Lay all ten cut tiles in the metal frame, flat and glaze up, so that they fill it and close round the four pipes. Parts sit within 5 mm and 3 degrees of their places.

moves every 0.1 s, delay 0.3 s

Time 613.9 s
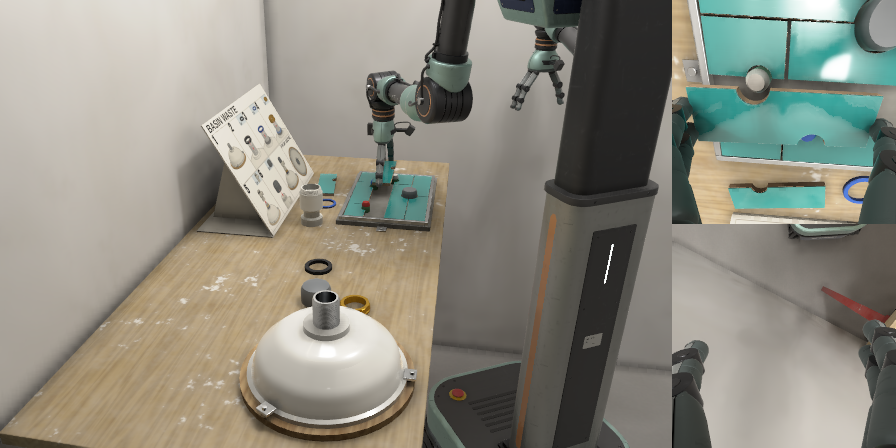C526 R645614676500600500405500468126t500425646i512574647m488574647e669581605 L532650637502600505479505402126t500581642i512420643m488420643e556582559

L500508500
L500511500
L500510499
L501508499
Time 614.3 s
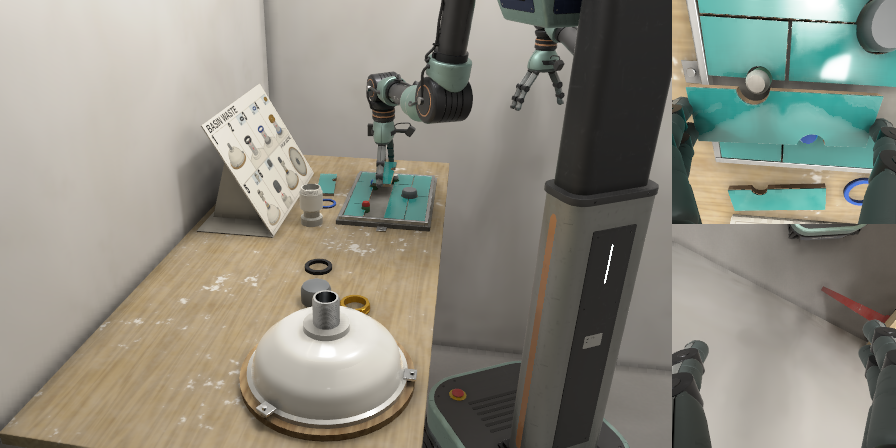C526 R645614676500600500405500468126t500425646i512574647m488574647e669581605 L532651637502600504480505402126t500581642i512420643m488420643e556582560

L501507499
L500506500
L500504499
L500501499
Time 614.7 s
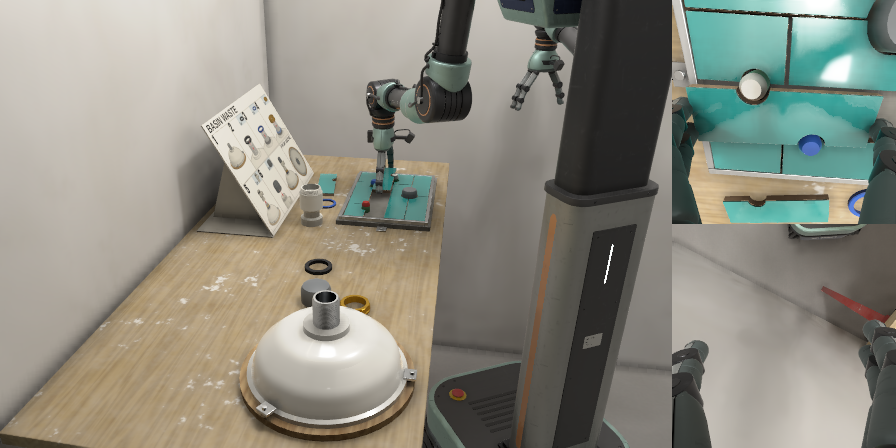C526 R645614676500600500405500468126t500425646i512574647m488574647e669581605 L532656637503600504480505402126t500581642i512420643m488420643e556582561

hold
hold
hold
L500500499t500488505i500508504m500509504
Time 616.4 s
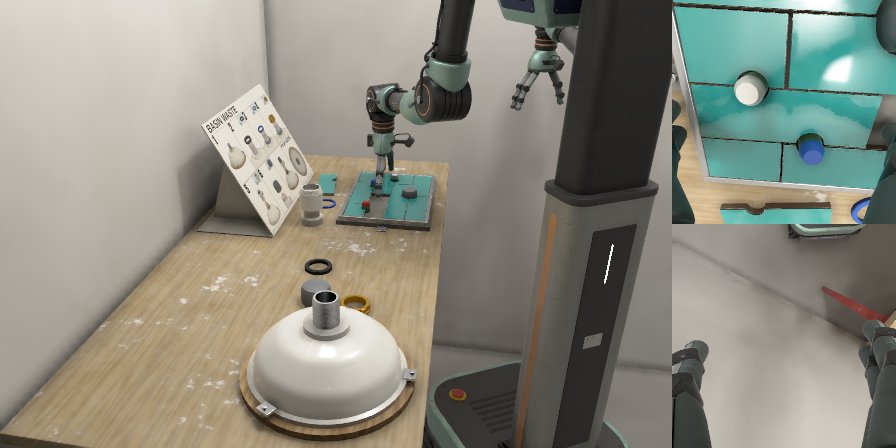C526 R645614676500600500405500468126t500425646i512574647m488574647e669581605 L532658637502600504480505402126t500589637i512412638m488412638e556582561

L463468508498495501500
L449482511498495501500
L442493513498494501500
L440499513498494501500
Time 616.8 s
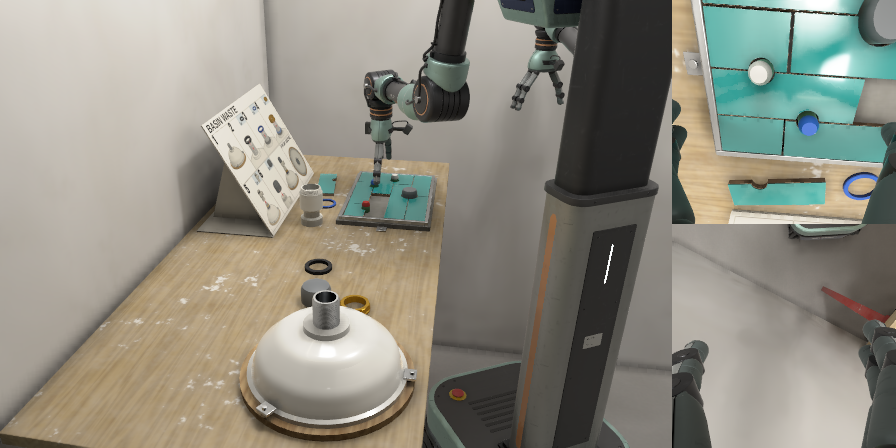C526 R645614676500600500405500468126t500425646i512574647m488574647e669581605 L528647638502600504481504402126t500589637i512412638m488412638e553581561

L444503512498494501500
L455511509499496501500
L470518505499497501500
L486513501
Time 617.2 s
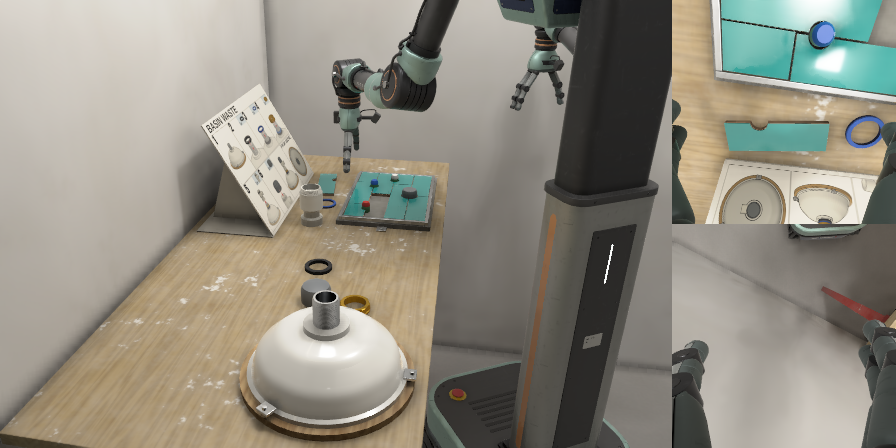C526 R644614676500600500405500468126t500425646i512574647m488574647e669581605 L503643644500600500490500400126t500589637i512412638m488412638e533574573

L496505500
hold
hold
hold
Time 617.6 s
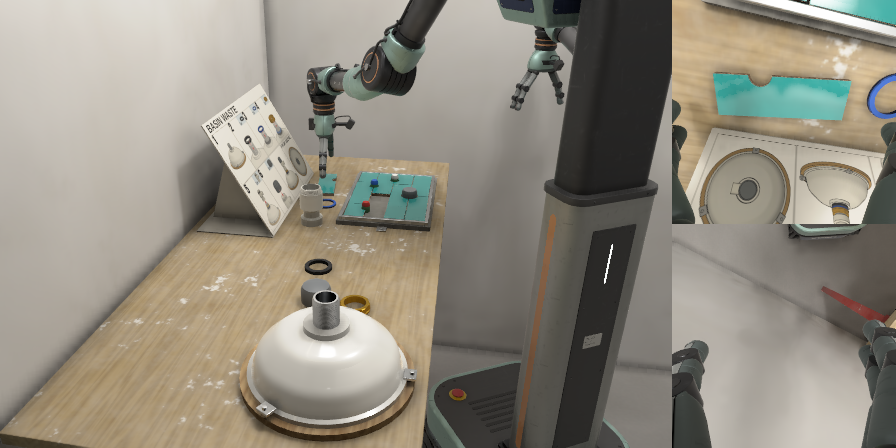C526 R644614676500600500405500468126t500425646i512574647m488574647e669581605 L491649646500600499494499400126t500589637i512412638m488412638e528571579

hold
L501513500501500500500
L501527500502500499500
L502532500
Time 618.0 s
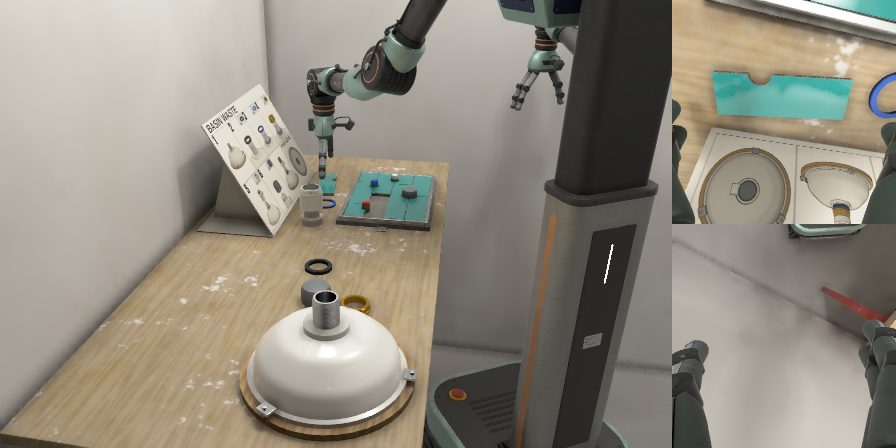C526 R645614676500600500405500468126t500425646i512574647m488574647e669581605 L491649646500600499494499400126t500589637i512412638m488412638e529571579

L501525500
L501514500
hold
hold
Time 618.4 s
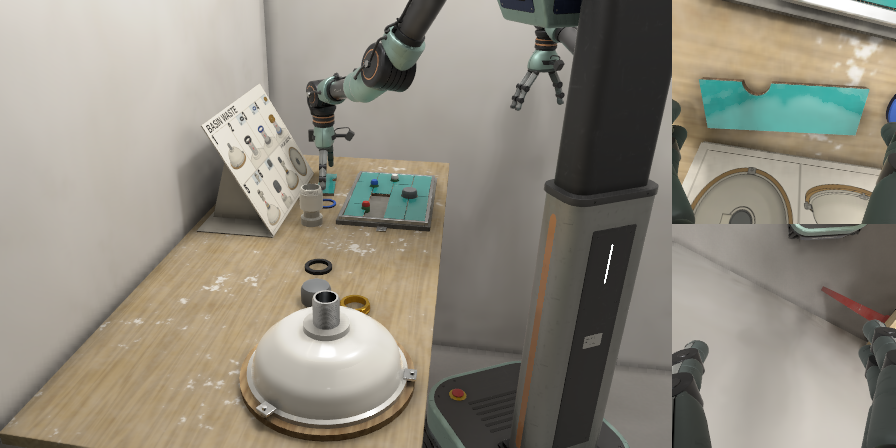C526 R644614676500600500405500468126t500425646i512574647m488574647e669581605 L492660647501600500494500400126t500589637i512412638m488412638e529568585

hold
hold
hold
Lt500494504i500507504m500506504
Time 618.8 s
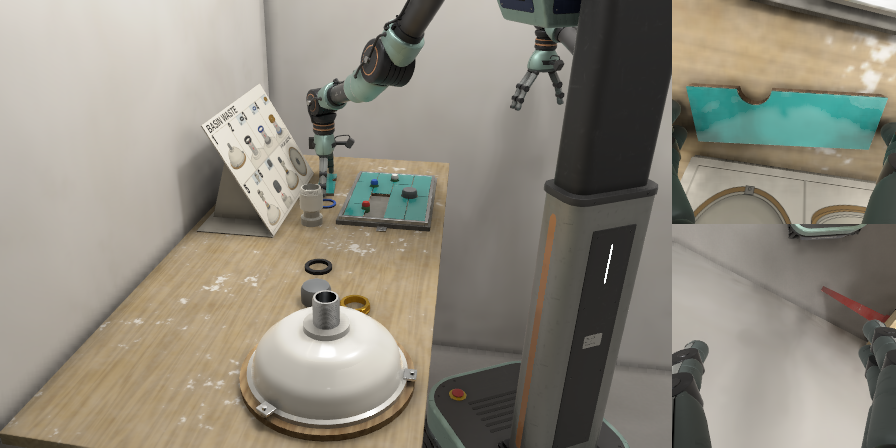C526 R644614676500600500405500468126t500425646i512574647m488574647e669581605 L492662647501600500494501400126t500589637i512412638m488412638e529568586

hold
Lt500494504i500506504m500506504
Lt500495503i500504503m500506503
Lt500495503i500504503m500505503
Lt500500499i500506503m500505503
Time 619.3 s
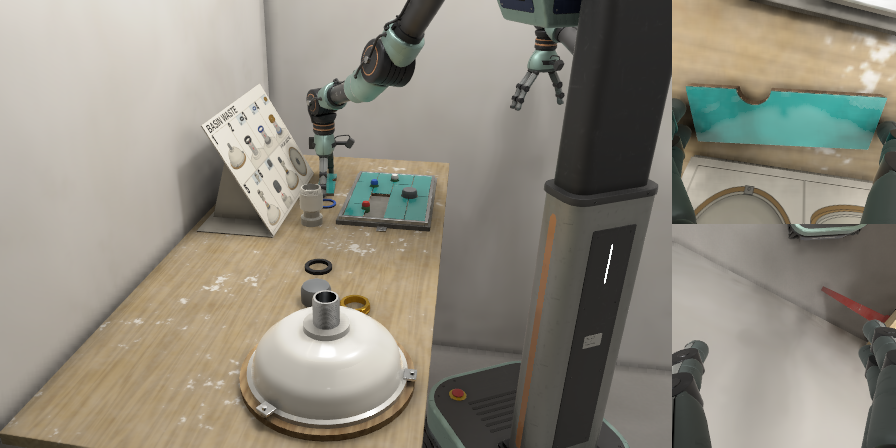C526 R644614676500600500405500468126t500425646i512574647m488574647e669581605 L492662647501600500494501400126t500585639i512416641m488415640e529568586

Lt500499500i500502501m500499500
Lt500494503i500505502m500503501
Lt500488506i500508503m500507502
Lt500485507i500511505m500510504
L501492498500497500500t500486506i500511504
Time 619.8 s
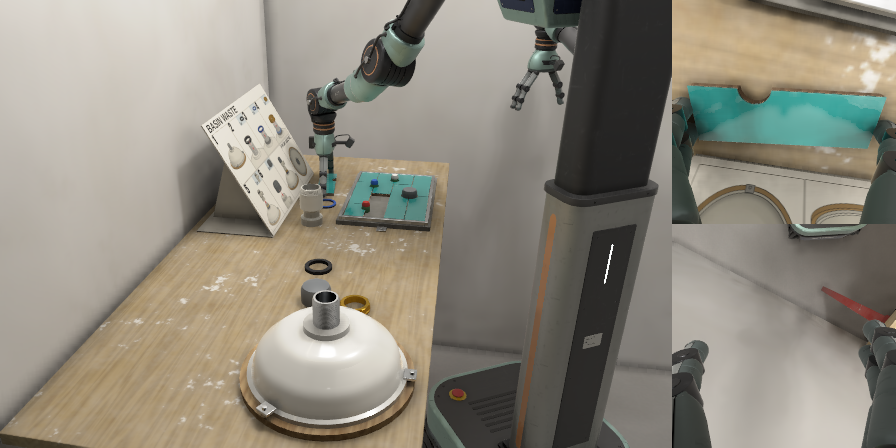C526 R645614676500600500405500468126t500425646i512574647m488574647e669581605 L492662647500600501494501400126t500584640i512419643m488419643e529568586

L501479499500492500500t500486506m500510504
L501468498500483500500i500511504
L502464497500473500500
L506467492500467500500
L509472488500465500500
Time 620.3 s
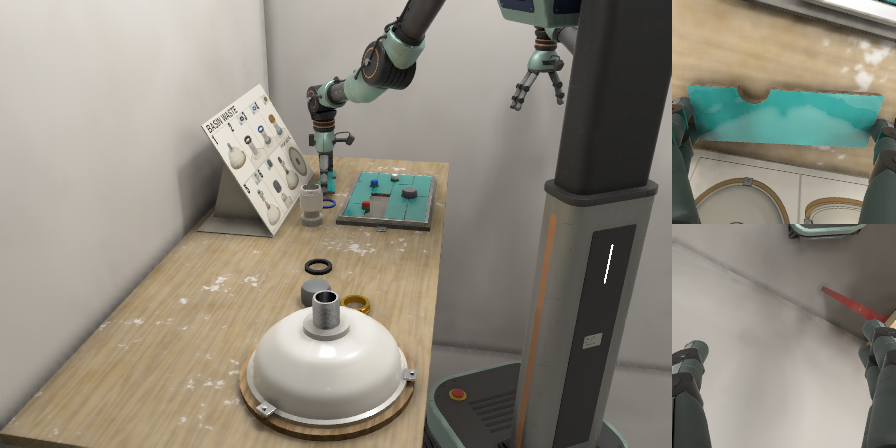C526 R644614676500600500405500468126t500425646i512574647m488574647e669581605 L492658647500600500499500400126t500581642i512420643m488420643e529569583

L513481482499465500500
L515488479499465500500
L517493478500465500500
L517496478500465500500
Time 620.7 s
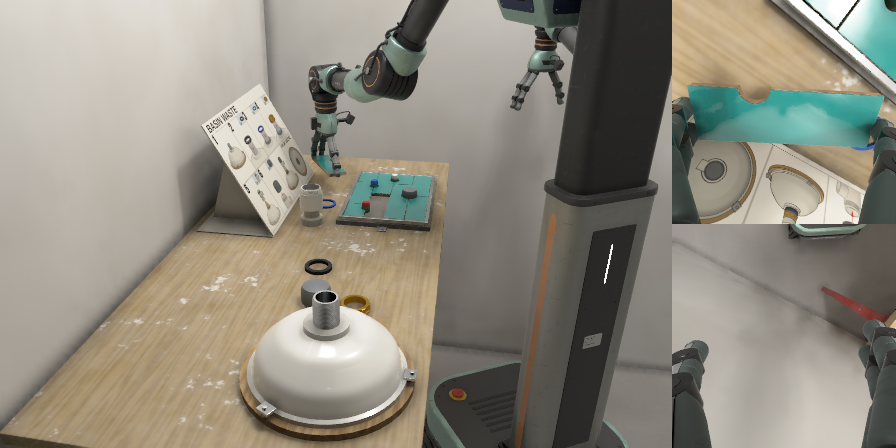C526 R645614676500600500405500468126t500425646i512574647m488574647e669581605 L494645643500600501546501411126t500582642i512421643m488420643e529574571

L516498478500465500500
L516499478500465500500
L516499479500465500500
L516499479500465500500
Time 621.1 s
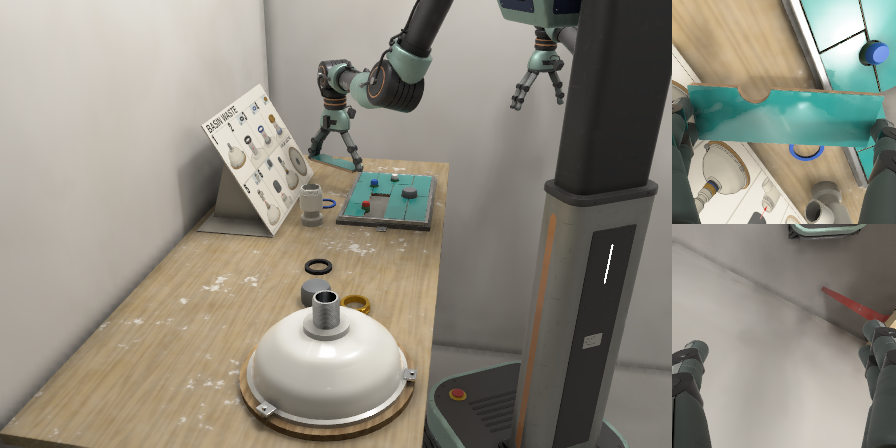C526 R644614676500600500405500468126t500425646i512574647m488574647e669581605 L501642635500600500583500444126t500582642i512421643m488420643e532577560

L516499479500465500500
L516499478500465500500
L516499478500466500500
L516499478500466500500
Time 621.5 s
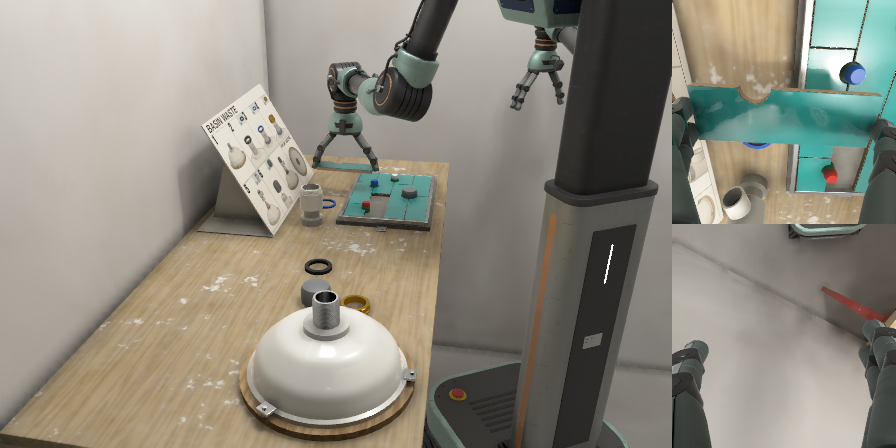C526 R644614676500600500405500468126t500425646i512574647m488574647e669581605 L506642627499600500599501485126t500582642i512421643m488420643e534578552

L517499478500465500500
L517499478500465500500
L517499477500465500500
L518500476500465500500
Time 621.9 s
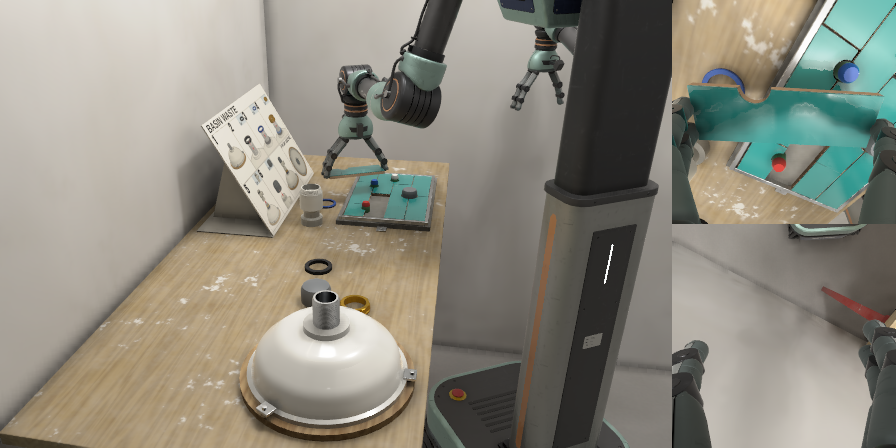C526 R644614676500600500405500468126t500425646i512574647m488574647e669581605 L514642617499600500592501539126t500582642i512421643m488420643e538578540

L518502476500465500500
L518506476500465500500
L515512479501468500500
L511519485500474500500
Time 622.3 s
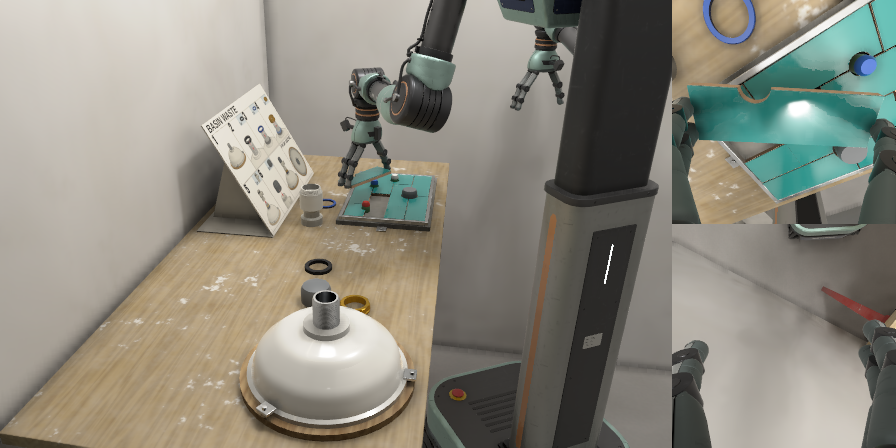C526 R644614676500600500405500468126t500425646i512574647m488574647e668581605 L521643608499600499562501579126t500582642i512421643m488420643e542577530

L506518491500483501500
L503509496500492500500
L501502499
hold
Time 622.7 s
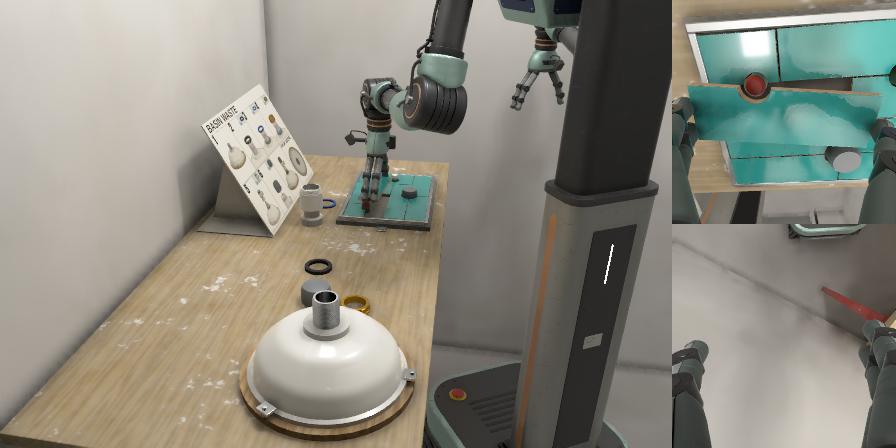C526 R645614676500600500405500468126t500425646i512574647m488574647e668581605 L526648601499600500527501596126t500582642i512421643m488420643e546576525

hold
L501502499501499501500
L502506500501499502500
L502507499
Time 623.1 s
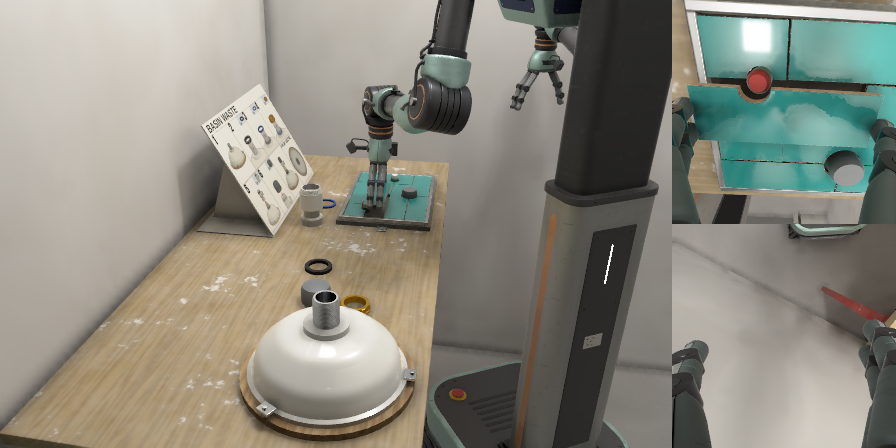C526 R644614676500600500405500468126t500425646i512574647m488574647e668581605 L526651600500600499520501598126t500582642i512421643m488420643e548576525

L501505500
L500504500
L500505500
L501506499
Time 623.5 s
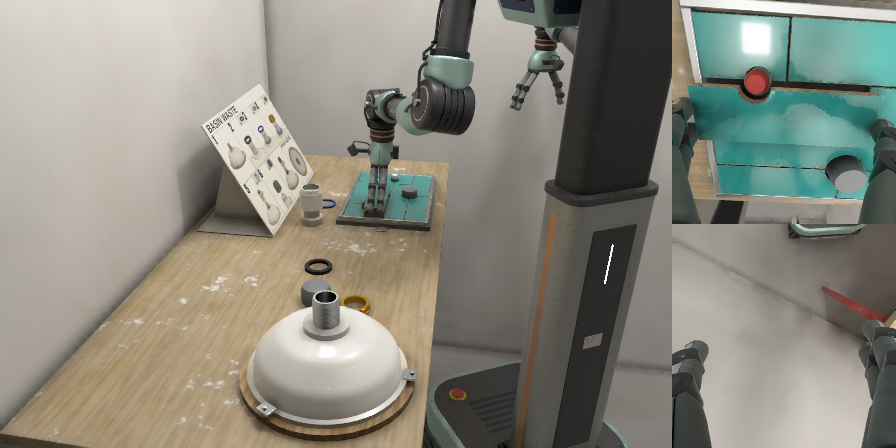C526 R645614676500600500405500468126t500425646i512574647m488574647e668581605 L527653600498600500519500598126t500582642i512421643m488420643e550577526

L501506499
L501503499
hold
hold
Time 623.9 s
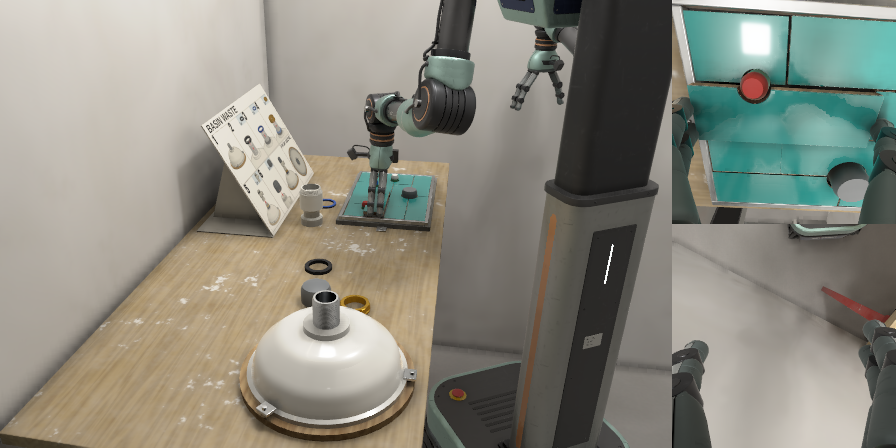C526 R644614676500600500405500468126t500425646i512574647m488574647e668581605 L527655600498600500519500598126t500582642i512421643m488420643e550577526

L500500499t500493503i500505502m500505502
Lt500501500i500500501m500500501
Lt500502499i500498499m500498499
Lt500503498i500498498m500498498
L501500499t500504497i500496497m500496497
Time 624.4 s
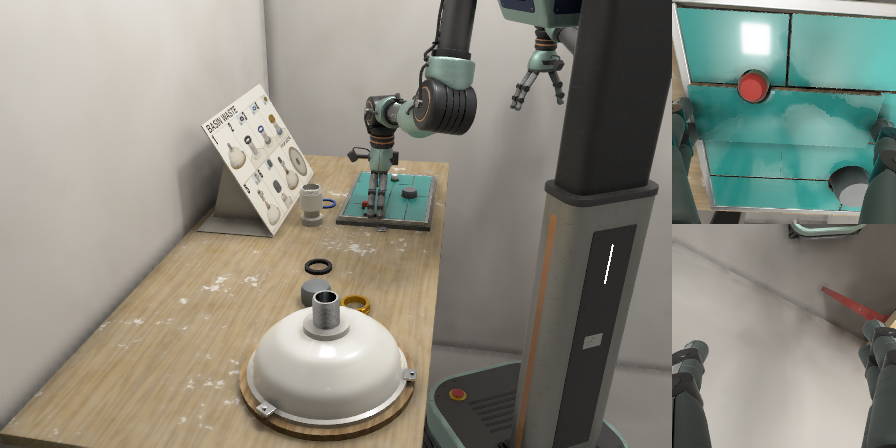C526 R645614676500600500405500468126t500425646i512574647m488574647e668581605 L527657600498600500519500598126t500582642i512420643m488419643e550577527

Lt500505496i500495496m500494496
Lm500496497
Lt500501499i500497498m500498499
hold
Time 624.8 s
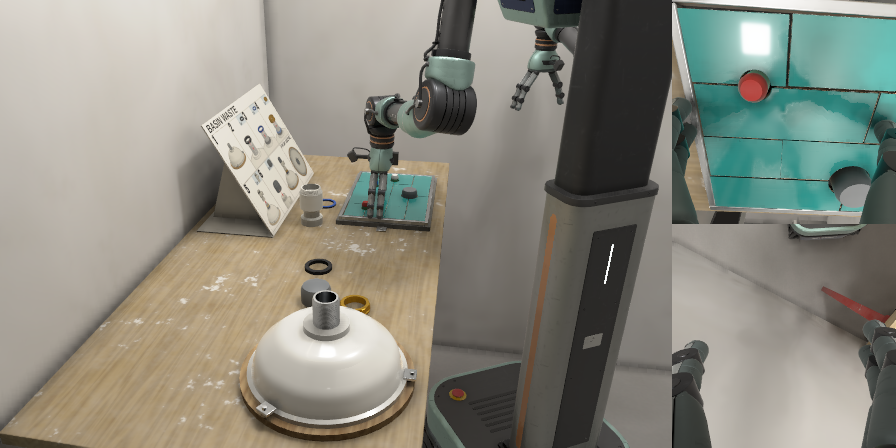C526 R645614676500600500405500468126t500425646i512574647m488574647e668581605 L527657600498600500519500598126t500586639i512417641m488417641e550577527

hold
L500491499
L500477499
L500463499500499500500
L500454499500499499500
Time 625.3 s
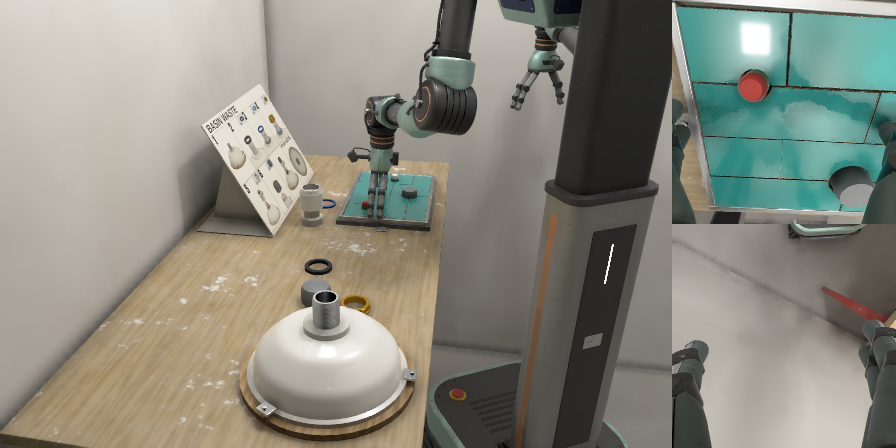C526 R645614676500600500405500468126t500425646i512574647m488574647e668581605 L527657600498600500519500598126t500588638i512414639m488414639e550577526

L501451499
L500452499500500498500
L500463499
L500481499
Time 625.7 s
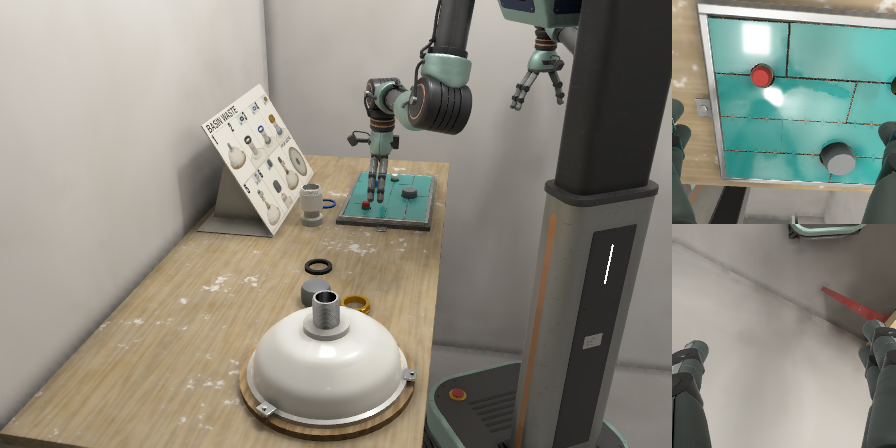C526 R645614676500600500405500468126t500425646i512574647m488574647e668581605 L527641600499600500518500598126t500588638i512414639m488414639e544575522

hold
L501499500
hold
hold
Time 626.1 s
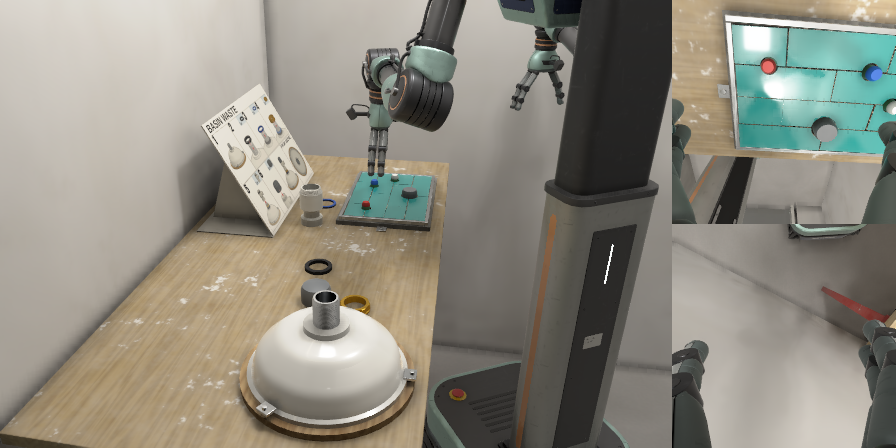C526 R644614676500600500405500468126t500425646i512574647m488574647e668581605 L526629600500600500518500598126t500588638i512414639m488414639e538572521

hold
hold
hold
hold
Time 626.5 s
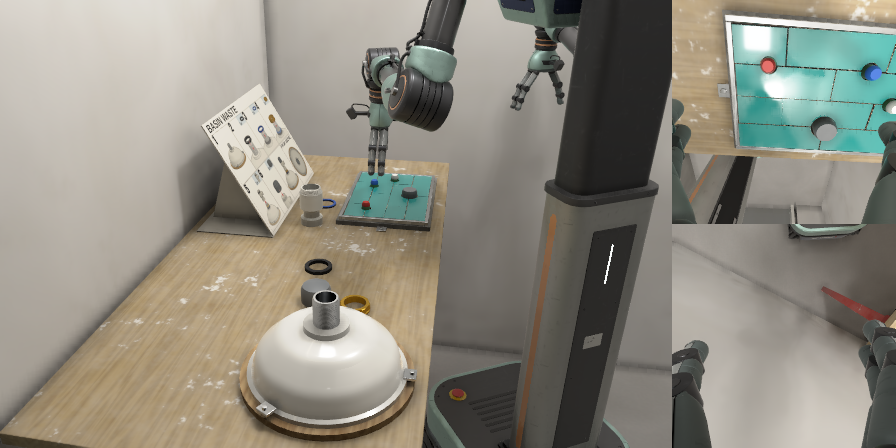C526 R645614676500600500405500468126t500425646i512574647m488574647e668581605 L527629600500600500518500598126t500588638i512414639m488414639e538572521

hold
hold
hold
hold
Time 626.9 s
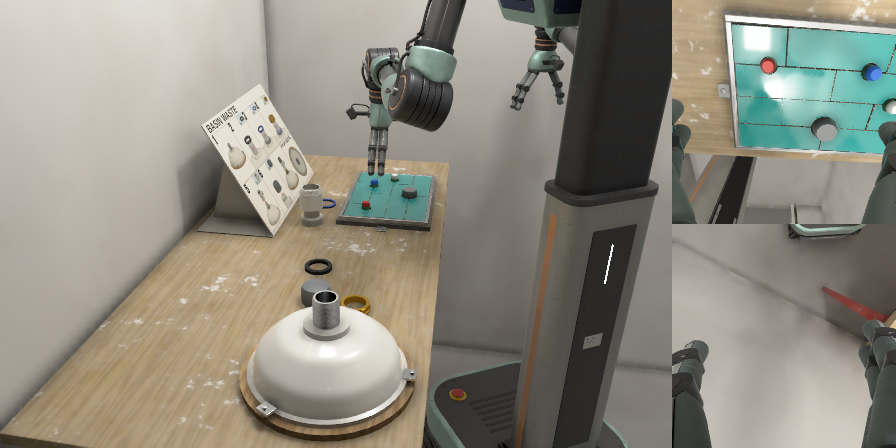C526 R645614676500600500405500468126t500425646i512574647m488574647e668581605 L527629600500600500518500598126t500588638i512414639m488414639e538572521

hold
hold
hold
hold
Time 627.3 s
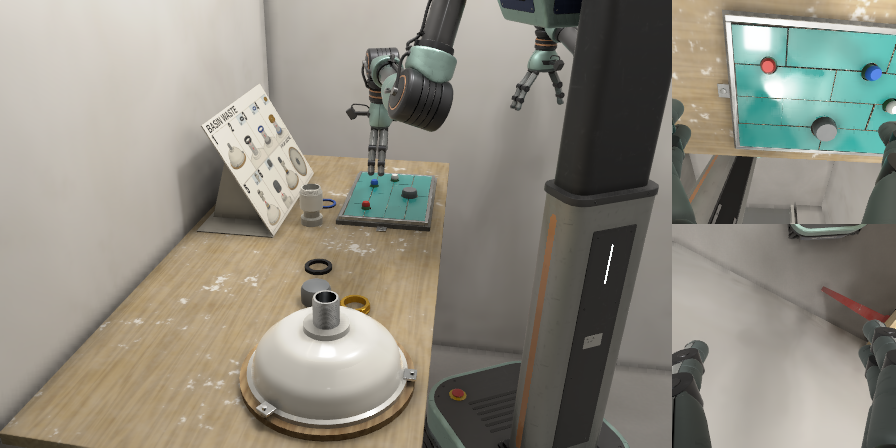C526 R645614676500600500405500468126t500425646i512574647m488574647e668581605 L527629600500600500518500598126t500588638i512414639m488414639e538572521

done
